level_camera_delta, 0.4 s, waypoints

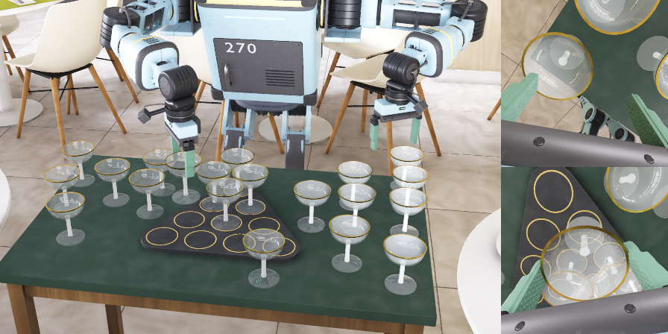R -169 784 1473, 0 100 0, -40 0 92, 91. L 378 818 1650, 0 100 0, -95 1 -30, 106. Base. Camera 960, 0 48 88, 100 1 0

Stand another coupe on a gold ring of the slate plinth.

R498543498500506501494 L537503503500493499500 B500500500
